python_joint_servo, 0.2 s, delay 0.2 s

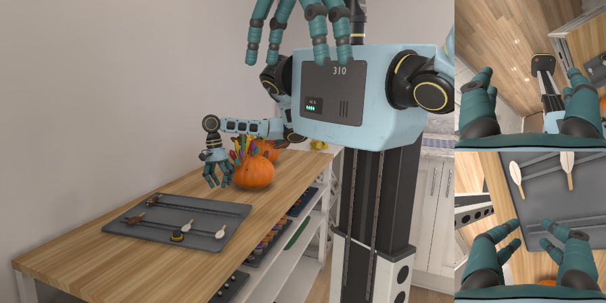R joints -45 18 52 122 53 -104 38, 152 -460 155, -4 20 -98, 43 -88 -20, 31, tips 19 -24 131, 19 24 131, -19 24 131, -19 -24 131. L joints 150 39 -126 85 -48 102 -55, 450 238 594, 0 0 -100, 0 -100 0, 112, tips 19 66 131, 19 -66 131, -19 -66 131, -19 66 131. Torso joints 898. Base. Camera 762 583 587, -51 -82 -25, -85 53 -1
right.servo_j([-0.791, 0.309, 0.900, 2.129, 0.926, -1.821, 0.658])
right.gripper.move(0.031)
right.move_thumb(0.019, -0.024, 0.131)
right.move_index(0.019, 0.024, 0.131)
right.move_middle(-0.019, 0.024, 0.131)
right.move_ring(-0.019, -0.024, 0.131)
left.servo_j([2.624, 0.688, -2.207, 1.487, -0.835, 1.778, -0.952])
left.gripper.move(0.112)
left.move_thumb(0.019, 0.066, 0.131)
left.move_index(0.019, -0.066, 0.131)
left.move_middle(-0.019, -0.066, 0.131)
left.move_ring(-0.019, 0.066, 0.131)
torso.move(0.898)
base.move(0.000, 0.000, 0.000)

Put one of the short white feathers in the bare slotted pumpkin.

right.servo_j([-0.724, 0.431, 0.364, 2.223, 0.608, -1.626, 0.962])
right.move_index(0.019, 0.025, 0.131)
left.servo_j([2.626, 0.690, -2.207, 1.490, -0.834, 1.779, -0.951])
